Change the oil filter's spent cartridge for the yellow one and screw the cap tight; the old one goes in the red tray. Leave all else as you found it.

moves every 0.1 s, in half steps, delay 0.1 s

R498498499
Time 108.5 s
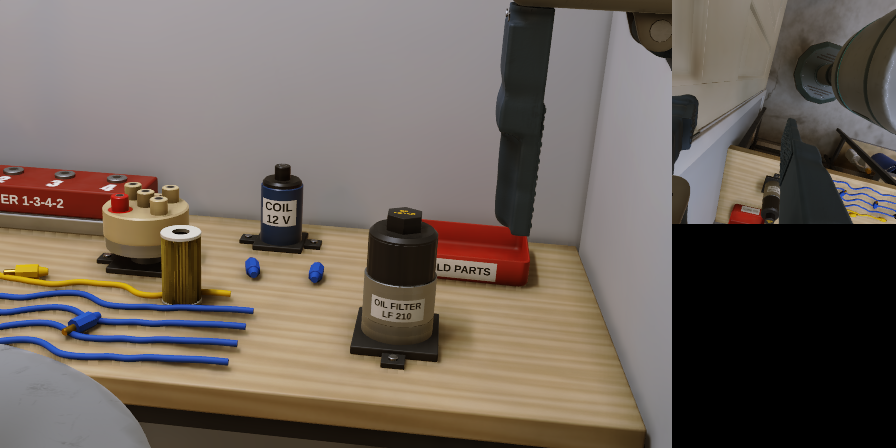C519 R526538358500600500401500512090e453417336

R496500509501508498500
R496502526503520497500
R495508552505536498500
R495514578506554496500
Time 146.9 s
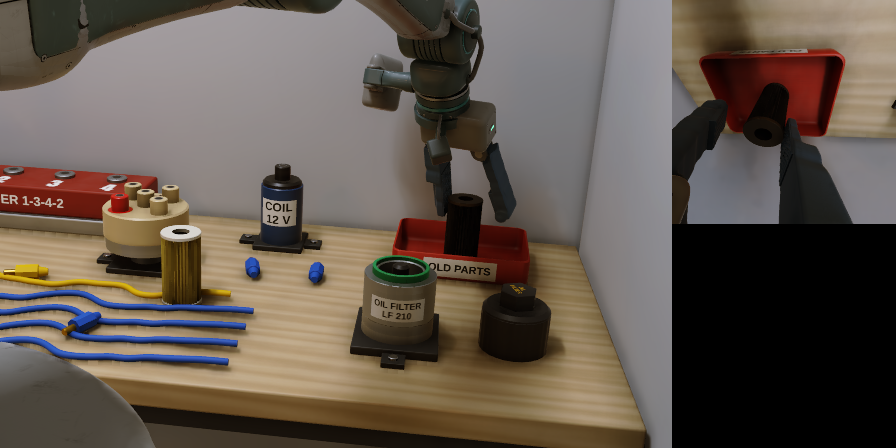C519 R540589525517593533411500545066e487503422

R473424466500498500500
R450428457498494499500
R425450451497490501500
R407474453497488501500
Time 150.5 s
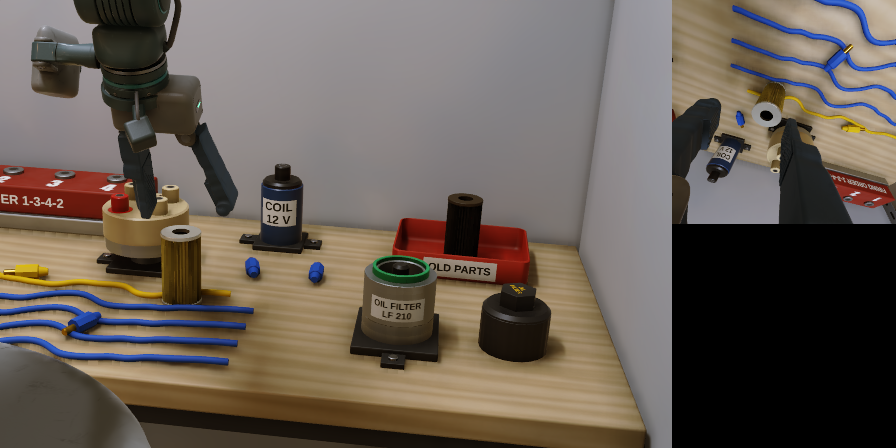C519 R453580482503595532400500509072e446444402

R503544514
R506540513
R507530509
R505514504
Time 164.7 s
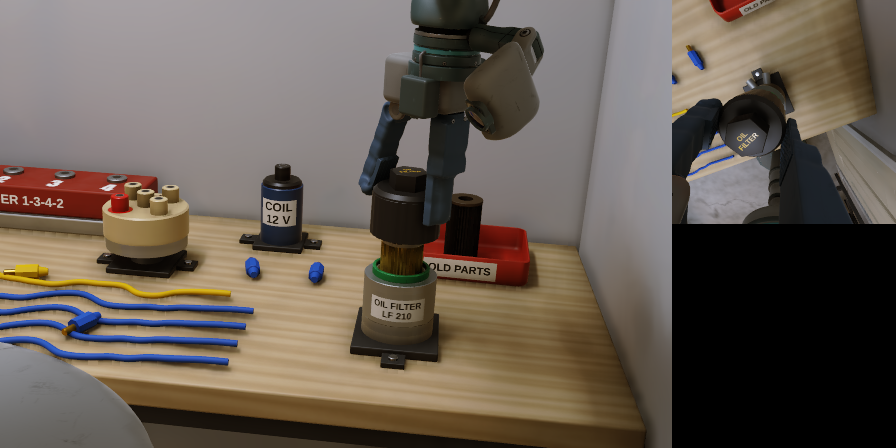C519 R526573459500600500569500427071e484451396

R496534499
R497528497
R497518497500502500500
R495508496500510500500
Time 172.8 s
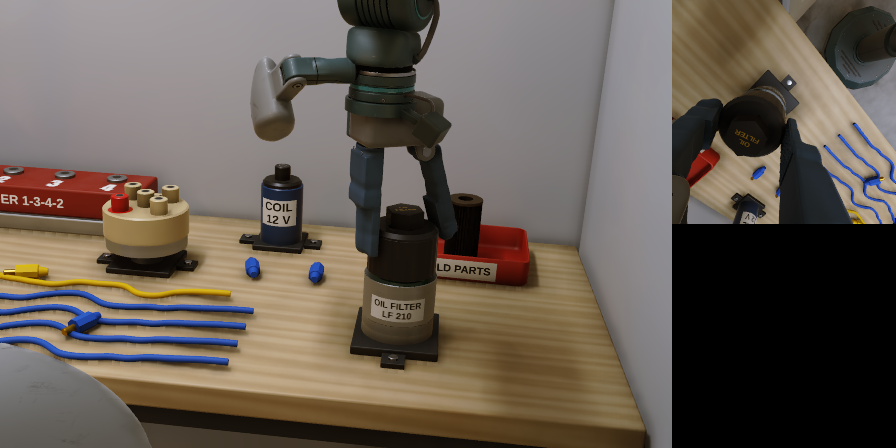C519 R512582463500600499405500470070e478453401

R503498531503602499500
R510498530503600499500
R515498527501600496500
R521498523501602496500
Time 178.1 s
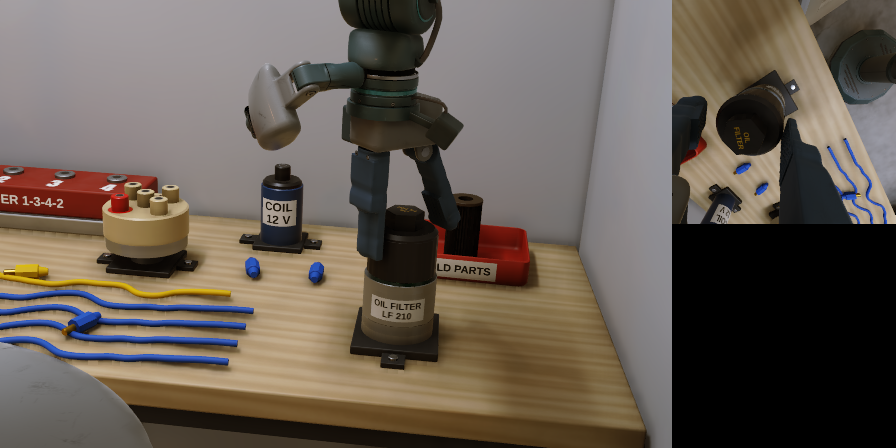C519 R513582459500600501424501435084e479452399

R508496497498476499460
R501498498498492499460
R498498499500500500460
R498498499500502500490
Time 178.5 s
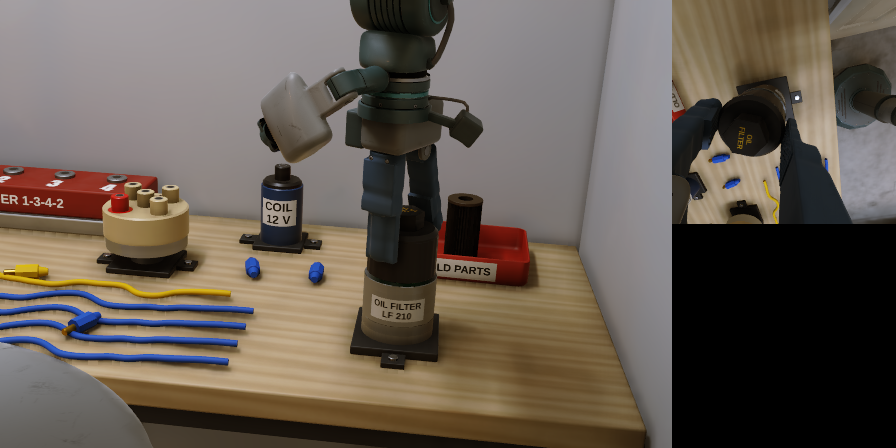C519 R515582458500600500443500418071e480452399

R498498499500502500490
R498498499500504500490
R495498502500518500500
R491498507500536500500
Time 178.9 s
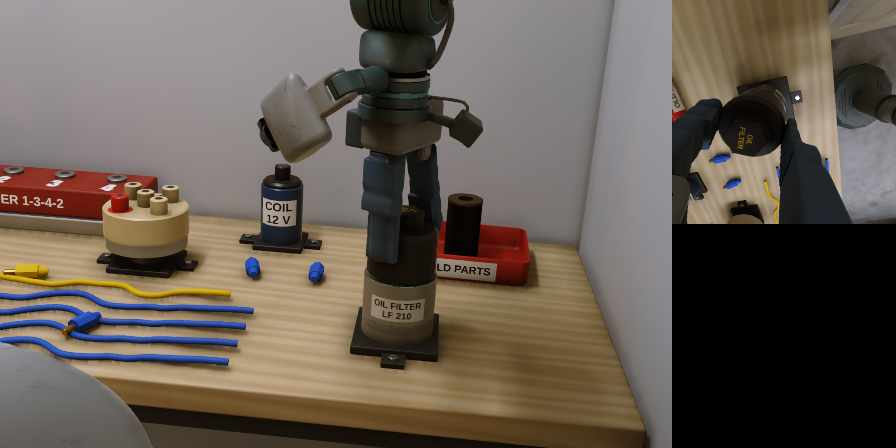C519 R515582458500600500442500419071e480452399

R486498514500564500500
R483498521500588500500
R487498527500600500500
R491498529500602500500
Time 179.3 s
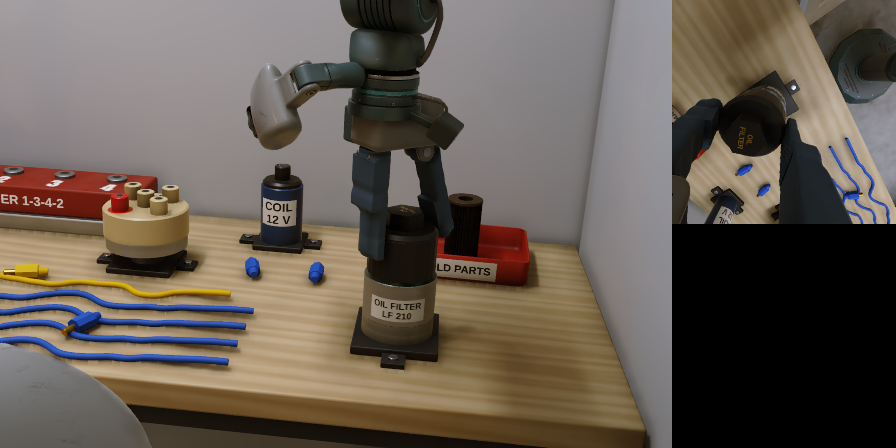C519 R512582461500600500413500451071e479453400

R497498529500602500500
R504498529501602498500
R510498530503602499500
R515498527501602498500
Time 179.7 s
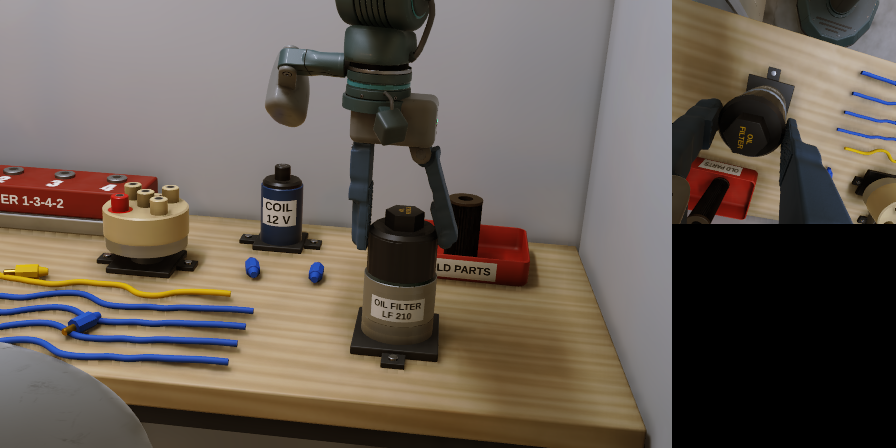C519 R512582468500600499403500525071e478456404

R519498523501602496500
R523498518501602496500
R527498513500600496500
R529498507500600496500
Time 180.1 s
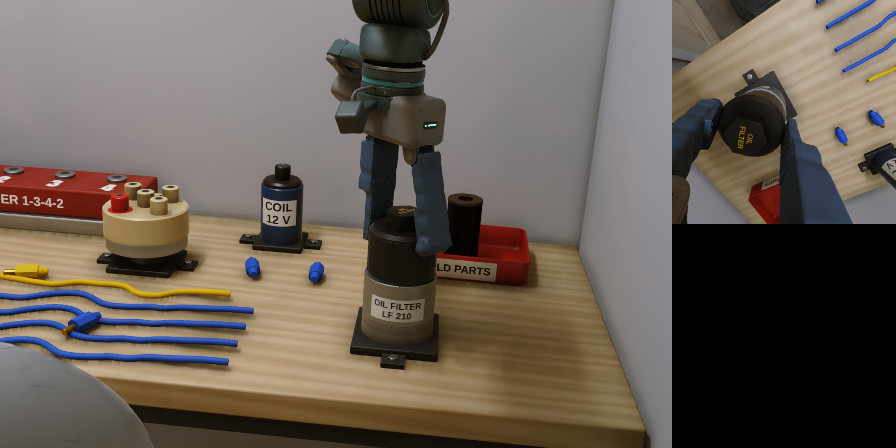C519 R515582473499600500447500585071e480460406

R532498502500600496500
R531498497498600495500
R530498490497600497500
R527498485497600497500
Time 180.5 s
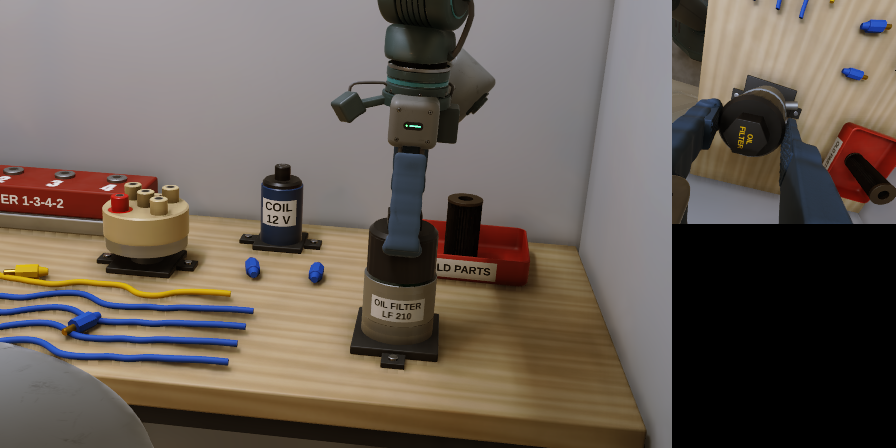C519 R522582474499600501520499598071e484463406

R523498479496600499500
R520498476496600499500
R515498472496600499500
R510498469496600500500
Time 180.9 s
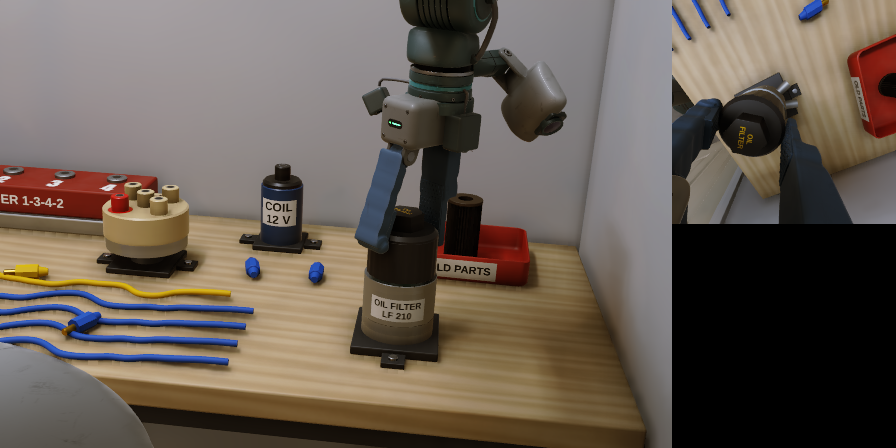C519 R527582471500600502582499558071e486462404

R504498469496600500500
R499498470496596500500
R495498474497576501500
R496498483497552501500
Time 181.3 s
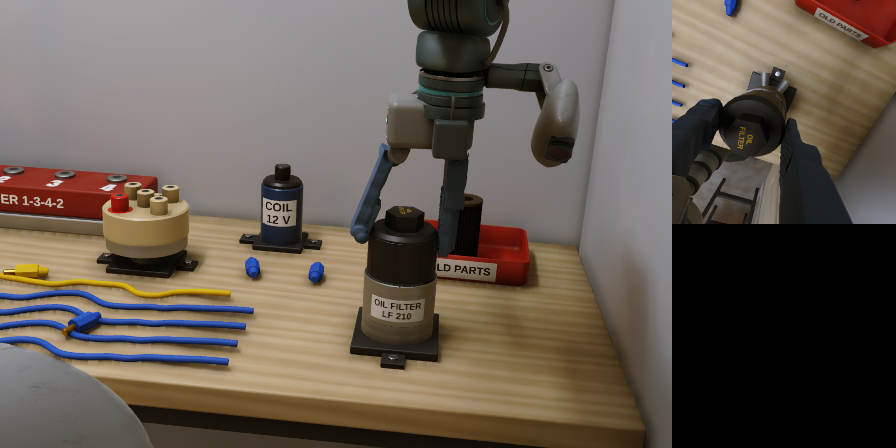C519 R529582465501600501599500488071e487459401

R497498492497526501500
R497498497
hold
hold
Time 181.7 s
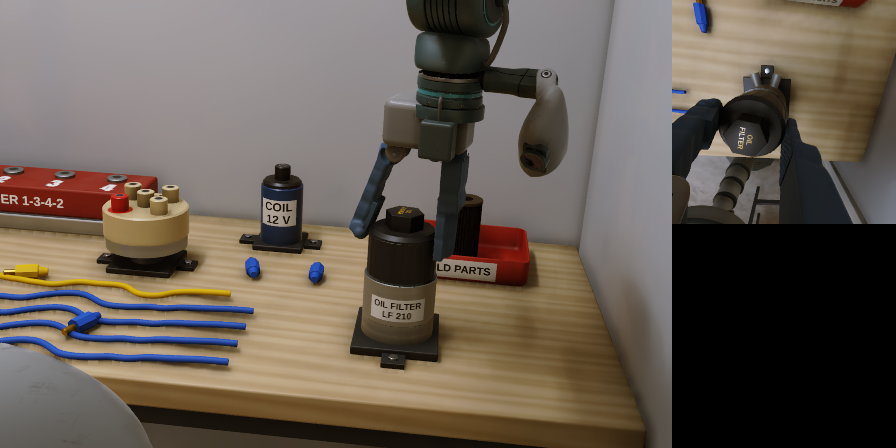C519 R529582463500600500594500465071e487458401

R498498499500500500513
hold
hold
hold
R500496500500492500500
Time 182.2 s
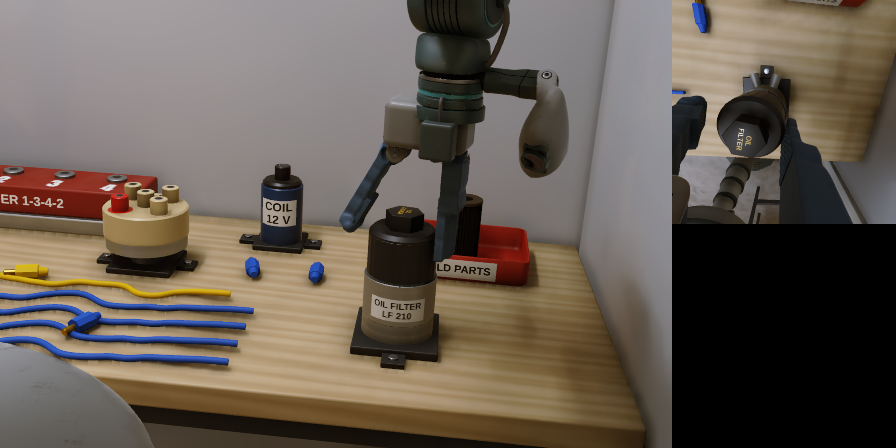C519 R529583463500600500594500465084e487459401

R506496502500480500500
R506496511500452500500
R503498525499418502500
R495498535501396503500
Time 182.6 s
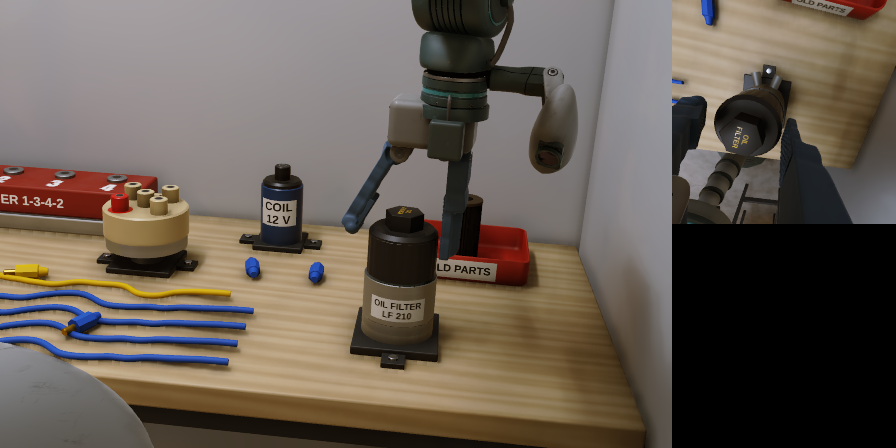C519 R530582464500600500598500482084e488460401

R489498534502388501500
R482496529503386499500
R475496527502388501500
R470496522502388501500
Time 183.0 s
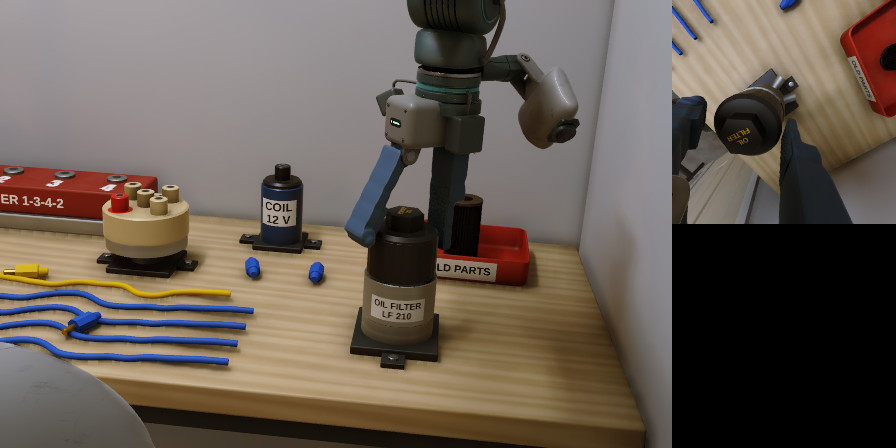C519 R528583471500600499581501559084e487464405

R466498517502388501500
R462498509502388501500
R460496499502388501500
R462496492502388501500
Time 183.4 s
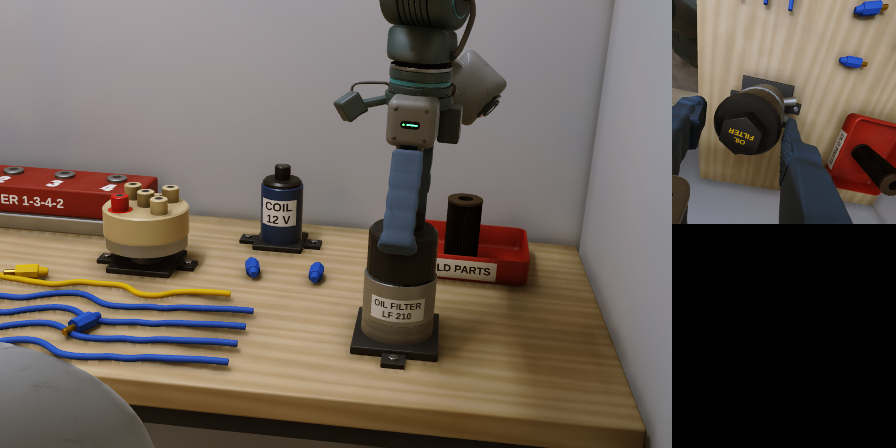C519 R521583475500600500510500599084e483464407

R463496485500388500500
R466498478499388502500
R472496474501388503500
R478496468501388503500
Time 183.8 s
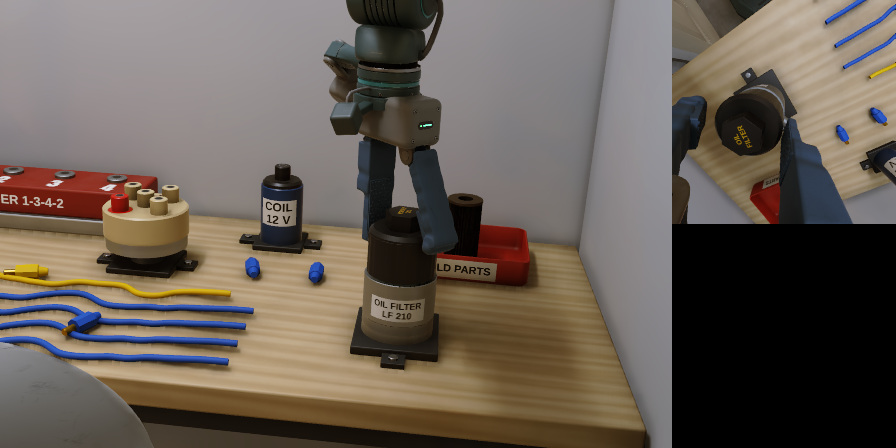C519 R514582473501600500433501574084e479459406

R484496464500388500500
R491498462500388500500
R498498461499388502500
R508496462499388502500
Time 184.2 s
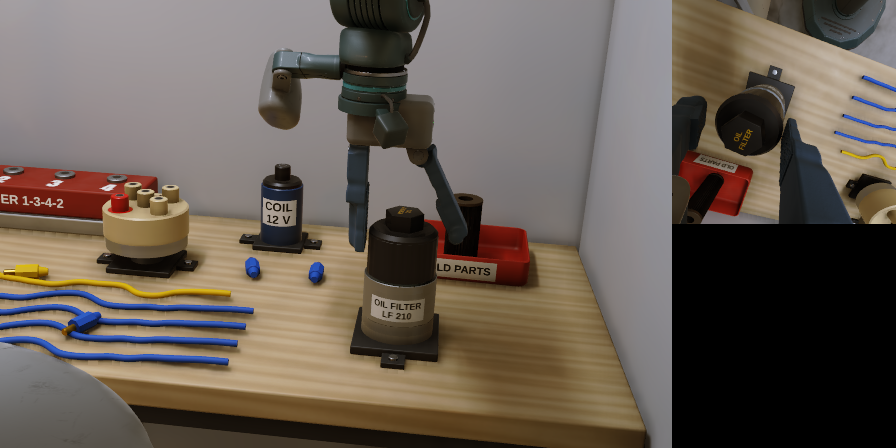C519 R511582466501600501400501499084e477454402

R516496463499388502500
R517496472500404500500
R514498486500434500500
R510498495498464499460
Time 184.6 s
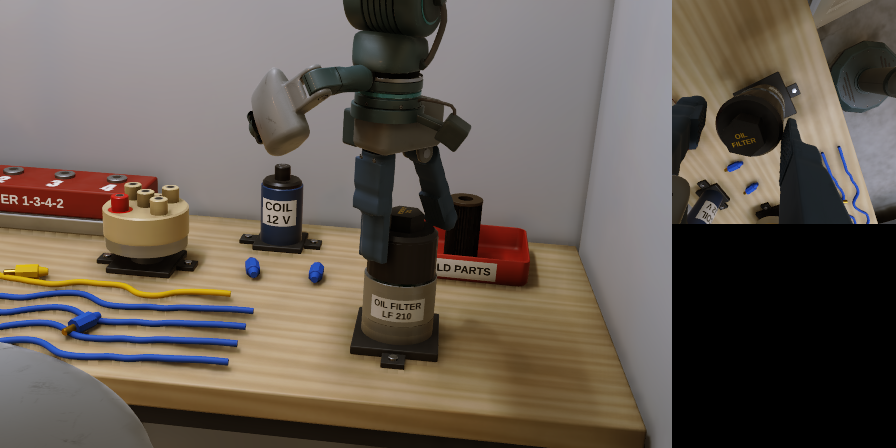C519 R514582459500600501431500428084e480452399

R503498497498486499460
R500498500500496500460
R498498499500500500460
R498498499500502500490
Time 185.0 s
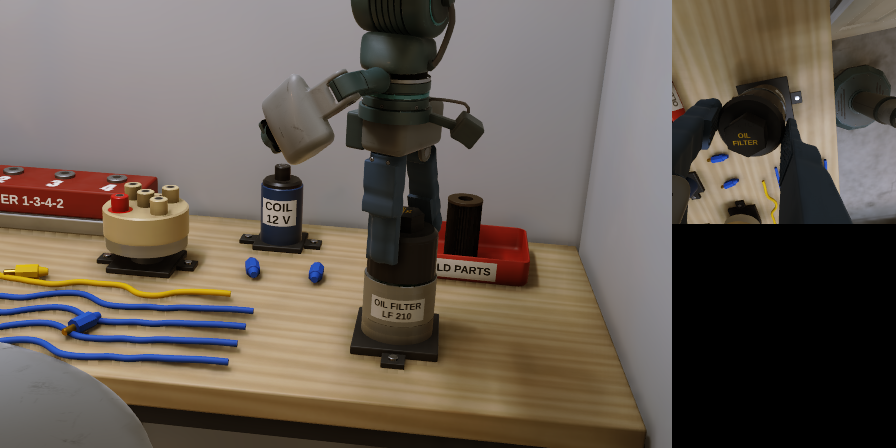C519 R515582458500600500444500417071e480452399

R498498499500502500490
R496498500500510500490
R492498503500526500500
R489498511500552500500
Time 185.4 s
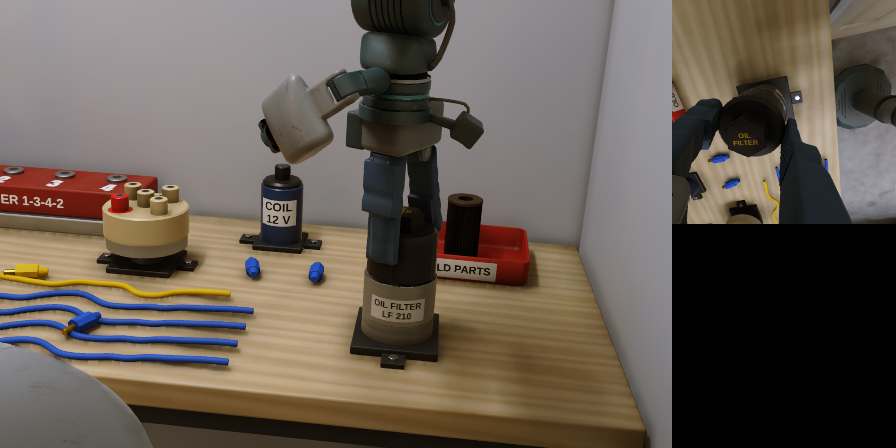C519 R515582458500600500442500419071e480452399

R484498519498582499500
R485500526500600500500
R488500530500604500500
R495500530501604498500
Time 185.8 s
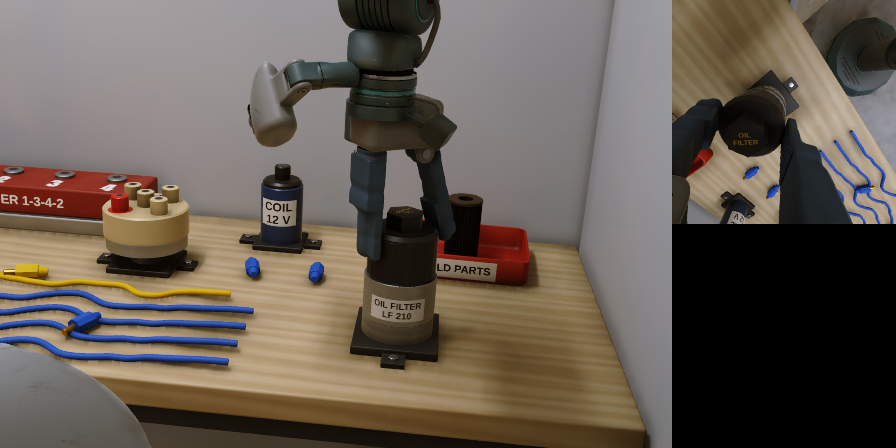C519 R512582462500600499408500461071e479453401

R501500530503606499500
R507500531503606499500
R515500527501606496500
R520502525501606496500
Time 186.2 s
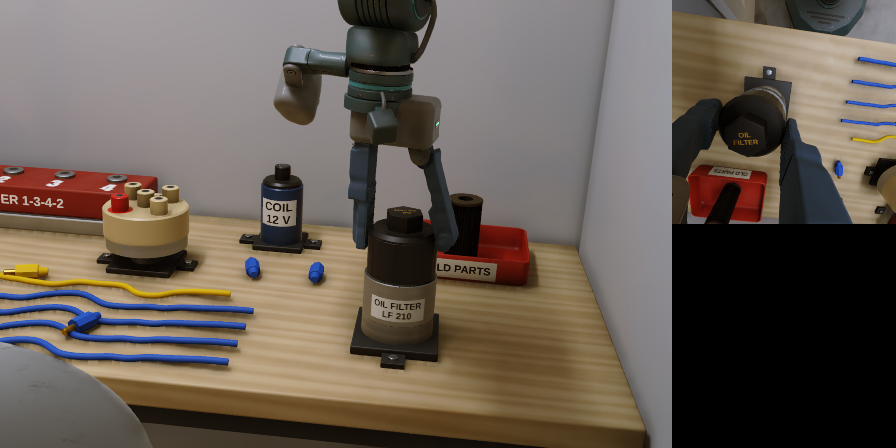C519 R512582469499600499407499538071e479457404

R524502520500606496500
R528502515500604496500
R531502508500604496500
R532502502498606495500
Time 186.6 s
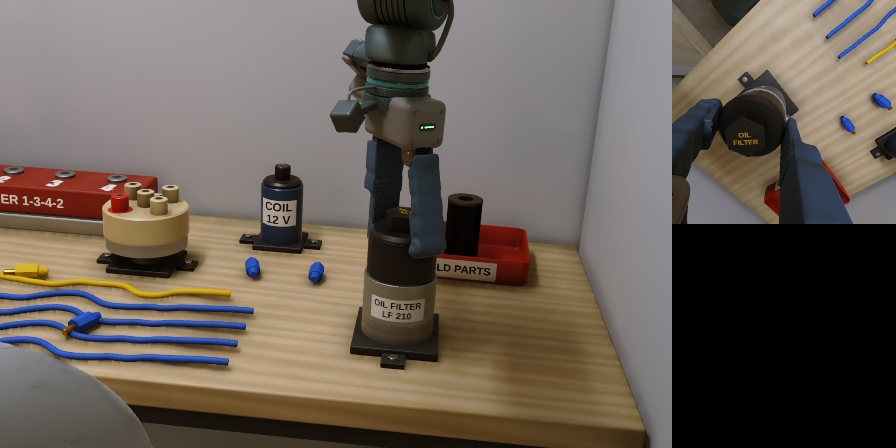C519 R517582474498600500462499592071e481461406

R532502495497606497500
R530502490497604497500
R528502483496604499500
R523504479496600499500
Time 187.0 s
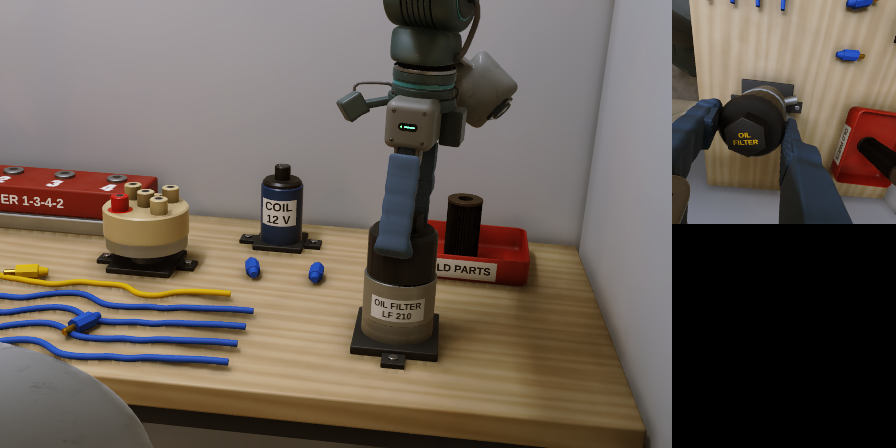C519 R524582474499600501538499592071e484463406

R520504478496592499500
R513504477496584500500
R509504478496576500500
R504504478496568500500
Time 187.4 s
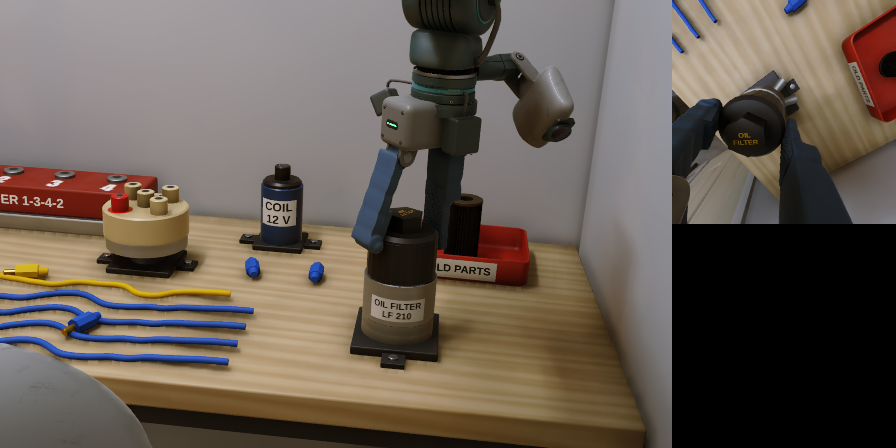C519 R528583470500600502588499547071e487462404

R502504479497562501500
R499502480497558501500
R498502482497552501500
R498502484497546501500
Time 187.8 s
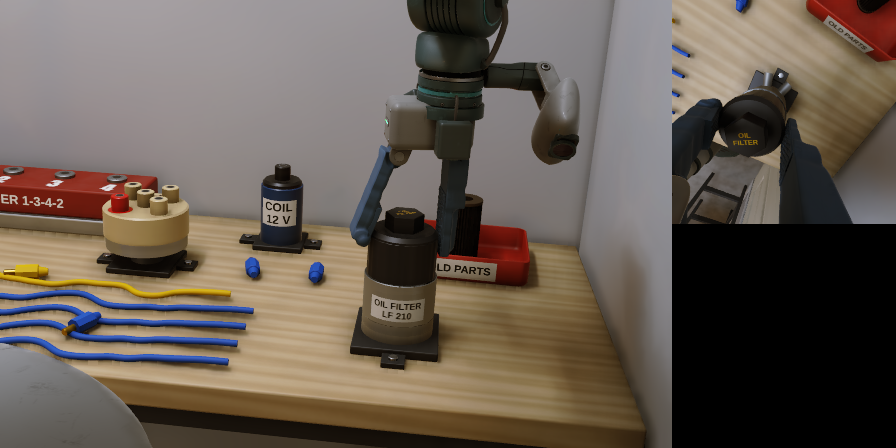C519 R529583466501600501600499503071e487461402

R497502486497542501500
R494502487497538501500
R494502487499534502500
R495502490500524500500
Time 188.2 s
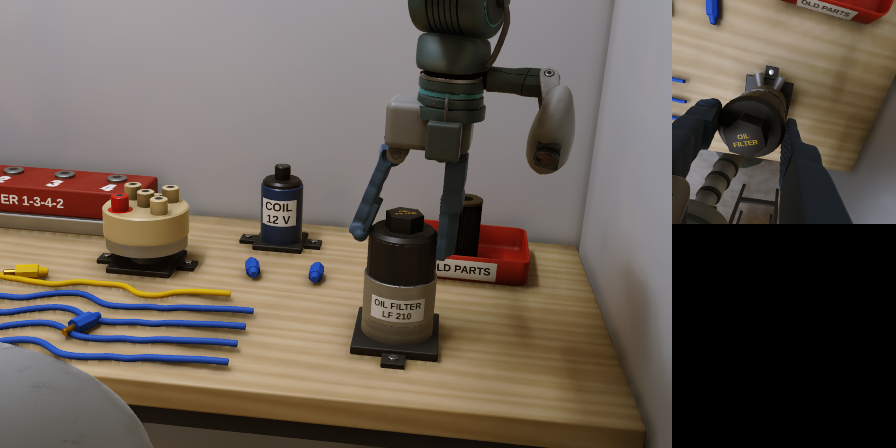C519 R529583464500600500597500475071e487459401

hold
R496502494497512501500
hold
hold
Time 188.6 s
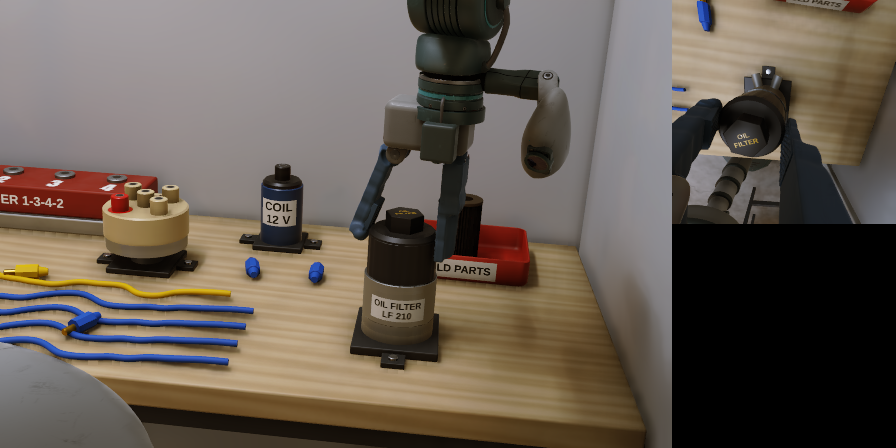C519 R529583463500600501595500468071e487459401

R497502497500508500519
hold
hold
hold
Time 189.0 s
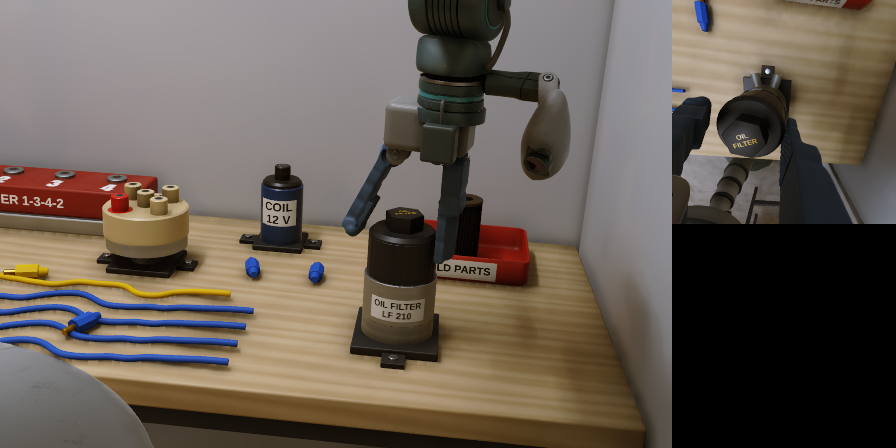C519 R529583463500600500594500466090e487459401

R499488497
R502472494
R504448495
R501426496
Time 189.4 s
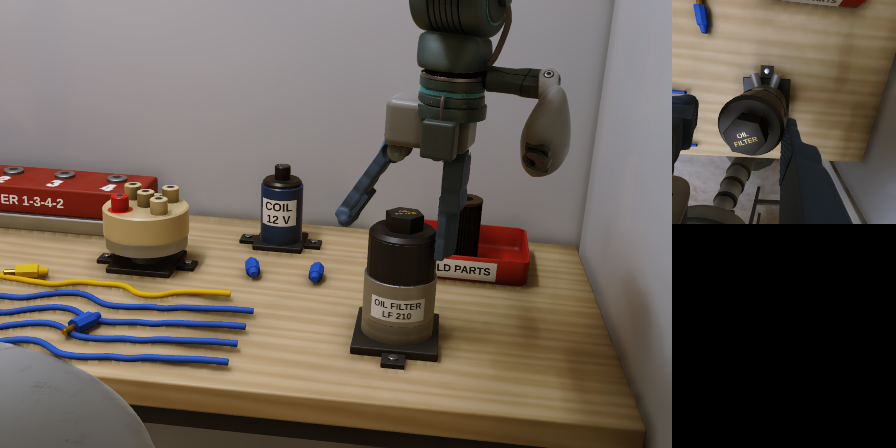C519 R529581462500600500594500465090e487458400

R496412494503496499500
R489408485509490495500
R481420473514484491500
R475440465518478486500
